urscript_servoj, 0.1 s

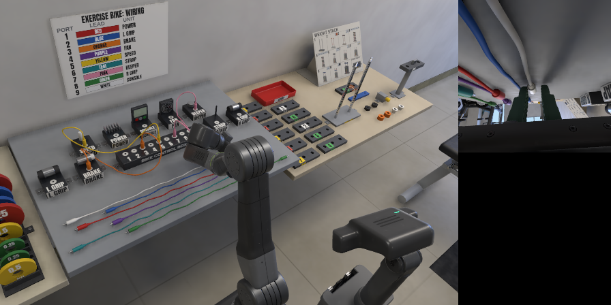R joints 6 32 89 -56 67 -68, 549 -260 18, -1 -77 -64, 100 -2 0, 19. Torso joints 220. Base. Camera -215 483 974, 54 -50 -68, -60 -79 12
servoj([0.1064, 0.5588, 1.5452, -0.9762, 1.1749, -1.1911])
rq_move(212)
set_torso([0.220])
set_base([0.000, 0.000, 0.0000])

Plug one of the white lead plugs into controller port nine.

servoj([0.1068, 0.5603, 1.5483, -0.9780, 1.1713, -1.1875])
set_base([0.000, 0.000, 0.0001])
